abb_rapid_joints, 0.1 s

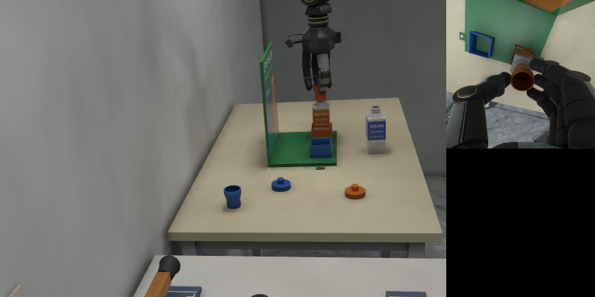R joints -5 52 -11 86 13 43 43, 822 -24 988, 0 0 -100, 58 -81 0, 38, tips 0 -28 175, 30 24 177, 0 33 178, -30 24 177. Torso joints 660. Base. Camera 141 1547 1465, 52 -77 -36, -85 -52 -10
MoveAbsJ [-5.3,52.3,-10.9,85.8,13.1,43.0,43.4], vmax, fine, tool0;
g_MoveTo 38.0;
Set_thumb [0.0,-28.3,175.1];
Set_index [30.3,23.6,177.0];
Set_middle [0.0,33.0,178.2];
Set_ring [-30.3,23.9,176.9];
Set_torso [659.8];
Set_base [0.0,0.0,0.0];

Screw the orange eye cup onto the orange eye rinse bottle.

MoveAbsJ [-9.2,53.4,-17.0,85.3,19.6,44.4,63.6], vmax, fine, tool0;
g_MoveTo 22.9;
Set_thumb [0.0,-21.9,173.2];
Set_index [30.3,23.5,177.0];
Set_middle [0.0,20.9,175.6];
Set_ring [-30.3,23.8,177.0];
Set_base [-0.2,0.0,0.0];
